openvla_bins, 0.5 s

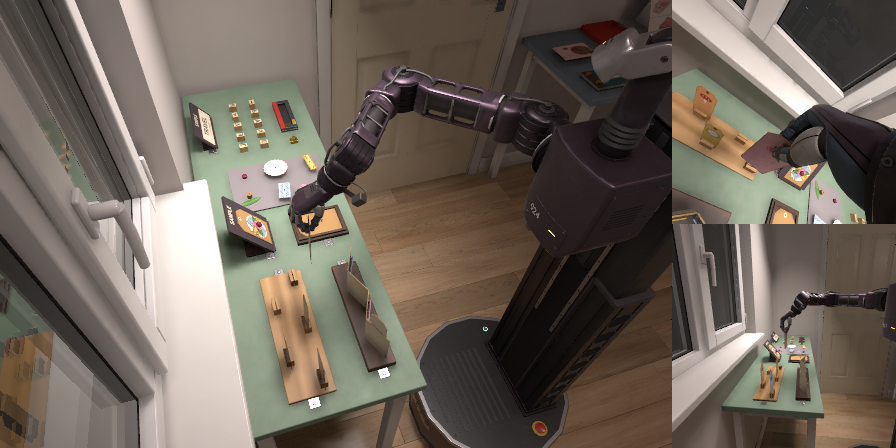R -57 7 1035, 0 66 75, -98 16 -14, 0, tips 13 36 104, 18 46 104, 4 45 104, -11 57 102, -23 59 92. Base. Camera 1056, 0 -65 -76

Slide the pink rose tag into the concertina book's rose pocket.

205 167 96 126 150 152 0 128 128 128 128 128 128 128 128 128 128 128 128 128 128 128 128 128 128
